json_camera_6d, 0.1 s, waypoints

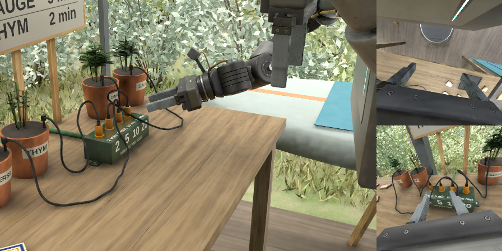R -87 -56 1241, -95 28 14, 2 -39 92, 50. L 146 -85 735, -2 92 39, -37 35 -86, 110. Camera 562, 2 -92 -39
{"right": {"position": [-0.087, -0.056, 1.241], "rotation": [-0.308, -0.880, -0.362, 0.021, -0.386, 0.922], "gripper": 0.050}, "left": {"position": [0.146, -0.085, 0.735], "rotation": [0.927, 0.163, -0.338, -0.375, 0.350, -0.859], "gripper": 0.110}}

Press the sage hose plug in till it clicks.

{"right": {"position": [-0.081, -0.069, 1.236], "rotation": [-0.337, -0.866, -0.369, -0.032, -0.381, 0.924], "gripper": 0.050}, "left": {"position": [0.145, -0.085, 0.735], "rotation": [0.932, 0.158, -0.326, -0.362, 0.355, -0.862], "gripper": 0.110}}
